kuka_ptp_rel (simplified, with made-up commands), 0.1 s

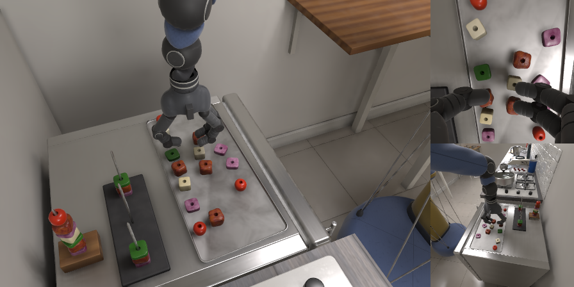R joints 99 30 -118 87 -66 8 -31, 861 -209 918, 1 0 -100, -100 5 -1, 35, tips 0 -30 158, 15 28 161, -15 28 160. Torso joints 775. Camera 971 361 1548, -20 -64 -74, -95 31 -1

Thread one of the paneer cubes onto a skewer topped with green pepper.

PTP_REL {A1 -0.12, A2 0.47, A3 0.07, A4 1.07, A5 0.05, A6 -0.56, A7 0.52}
GRIP(34.9)
